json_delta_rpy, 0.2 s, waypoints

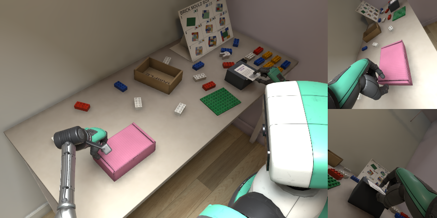R 451 -673 84, 84 -2 -54, 54 1 84, 7, tips 15 31 124, 16 63 125, 6 43 73, -10 40 66, -21 39 59. L 563 176 133, -2 3 -100, -45 89 3, 8, tips 16 -30 123, 16 -63 124, 7 -44 73, -10 -40 65, -22 -39 59. Base. Camera 46 431 945, 46 -51 -73, -70 -71 5

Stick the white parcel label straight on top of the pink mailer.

{"right": {"position": {"x": -0.2, "y": -0.2, "z": -0.3}, "rotation": {"roll": 0.0, "pitch": 0.0, "yaw": -0.1}, "grip": 0.03, "thumb": {"thumb_x": -0.1, "thumb_y": 2.4, "thumb_z": 0.0}, "index": {"index_x": -0.3, "index_y": -2.9, "index_z": 0.1}, "middle": {"middle_x": 0.0, "middle_y": 0.0, "middle_z": 0.7}, "ring": {"ring_x": 0.1, "ring_y": 0.1, "ring_z": -0.4}, "little": {"little_x": 0.3, "little_y": 0.0, "little_z": 0.6}}, "left": {"position": {"x": 5.5, "y": 3.7, "z": 1.1}, "rotation": {"roll": 0.0, "pitch": 0.3, "yaw": -3.6}, "thumb": {"thumb_x": -0.5, "thumb_y": 1.2, "thumb_z": 0.9}, "index": {"index_x": -1.2, "index_y": 0.8, "index_z": 1.2}, "middle": {"middle_x": -0.5, "middle_y": 0.0, "middle_z": 1.4}, "ring": {"ring_x": 0.0, "ring_y": -0.5, "ring_z": 1.0}, "little": {"little_x": 1.2, "little_y": 0.6, "little_z": 0.7}}, "base": {"forward": -0.1, "left": -0.2, "turn_left": 0.0}}
